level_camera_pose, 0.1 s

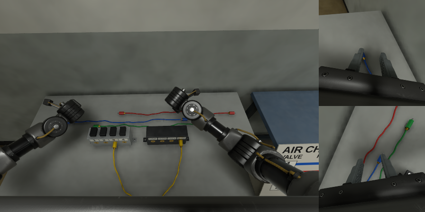R 134 670 459, 31 87 38, 65 10 -75, 42. L -469 656 427, -59 68 44, 51 -11 85, 40. Base. Head 0 55. Camera 788, 0 82 57, 100 0 0
R533668365531587538565510425042 L383664357441568544551489585040 B500500500 E500500

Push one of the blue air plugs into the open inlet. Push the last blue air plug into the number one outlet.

R533671366541586531552506415042 L381669358434569530535493593042 E499500
